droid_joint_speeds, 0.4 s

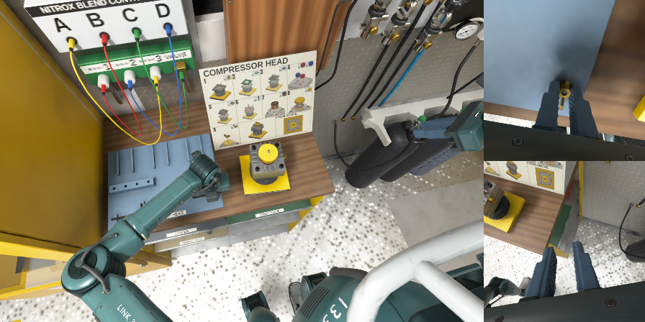R joints 75 94 -53 131 -81 72 11, 388 -317 305, 50 27 -82, 47 -88 0, 20. L joints 67 43 -86 99 -108 81 54, 451 192 23, 0 0 -100, -4 -100 0, 13. Torso joints 482. Base. Camera 190 168 807, 41 -11 -91, -26 -97 0

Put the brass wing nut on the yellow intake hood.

[0.00, 0.00, 0.00, 0.00, 0.00, 0.00, 0.00, 0.81, 0.07, 0.02, 0.11, 0.09, 0.07, 0.16, 0.53, 1.00, 0.000, 0.000, 0.000, 0.000]
